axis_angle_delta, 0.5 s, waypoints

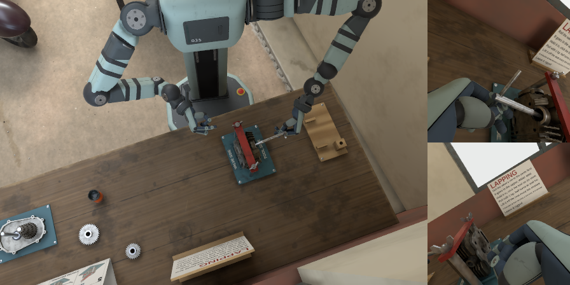R 377 -14 101, 28 95 -17, 96 -29 -1, 0, tips 17 37 67, 15 40 104, 5 37 62, -8 34 55. L 436 203 112, 18 -94 -28, -80 -31 51, 0, tips 12 -52 97, 18 -36 103, 4 -24 94, -9 -37 46. Base. Camera 834 -45 1335, -31 2 -95, 13 99 -2

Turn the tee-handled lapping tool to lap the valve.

right position: 0.1 0.0 0.0; thumb: 0.0 0.0 0.0; index: 0.0 -0.1 0.0; middle: 0.0 0.0 0.0; ring: 0.0 0.0 0.0
left position: -0.1 0.0 1.4; rotation: -0.19 0.94 0.29 66.0; thumb: 0.6 -1.9 -1.5; index: -0.4 1.4 -0.9; middle: 0.0 0.1 -0.1; ring: 0.0 0.0 0.1
base: 0.0 0.0 0.0
